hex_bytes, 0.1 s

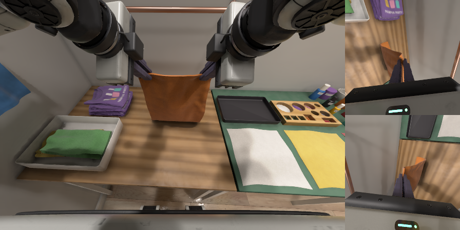R 97 192 317, -10 75 65, -3 65 -76, 3. L -79 191 324, 18 75 64, 4 -65 76, 8. Base. Head 0 50. Camera 1279, 0 77 64, 100 0 0

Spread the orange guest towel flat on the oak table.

80B8598237C6802804FFF80479E815829811809F24800800800800800
